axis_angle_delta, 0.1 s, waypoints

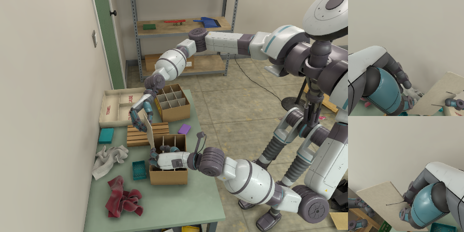R 768 -274 293, 13 88 -46, 99 -15 0, 0, tips 22 48 152, 30 65 154, 6 66 154. L 779 -123 288, -2 -89 -46, -100 2 0, 17, tips 22 -40 153, 29 -77 155, 5 -77 155. Base. Camera 1051 493 1084, -36 -65 -67, -87 50 -1

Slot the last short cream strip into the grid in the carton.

right position: 0.0 -0.1 0.0; rotation: -0.50 -0.69 0.52 0.6; gripper: 0.1; thumb: 0.2 1.9 -0.7; index: -0.1 -1.3 -0.6; middle: 0.0 -0.7 -0.4
left position: -0.1 -2.0 0.1; rotation: 0.88 -0.13 -0.45 0.8; gripper: 1.7; thumb: 0.0 0.0 0.0; middle: 0.0 0.0 0.0
base: 0.0 0.0 0.0
